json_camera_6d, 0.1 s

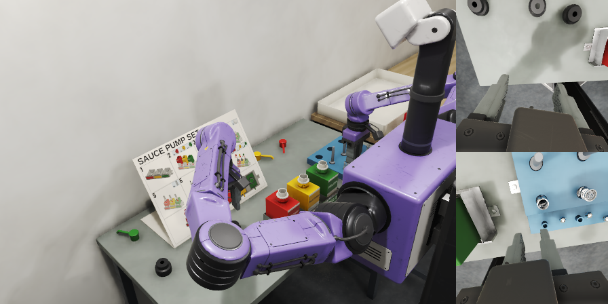R 434 21 1439, 6 84 54, 73 -41 55, 26. L -14 148 1073, 7 84 54, 87 -32 37, 68. Base. Camera 925, -7 -84 -54
{"right": {"position": [0.434, 0.021, 1.439], "rotation": [-0.679, -0.363, 0.638, 0.731, -0.406, 0.548], "gripper": 0.026}, "left": {"position": [-0.014, 0.148, 1.073], "rotation": [-0.484, -0.448, 0.752, 0.872, -0.316, 0.373], "gripper": 0.068}, "base": [0.000, 0.000, 0.000]}

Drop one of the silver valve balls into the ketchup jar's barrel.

{"right": {"position": [0.478, 0.027, 1.473], "rotation": [-0.679, -0.362, 0.639, 0.731, -0.413, 0.543], "gripper": 0.026}, "left": {"position": [-0.013, 0.148, 1.073], "rotation": [-0.484, -0.448, 0.752, 0.873, -0.314, 0.374], "gripper": 0.068}, "base": [0.000, 0.000, 0.000]}
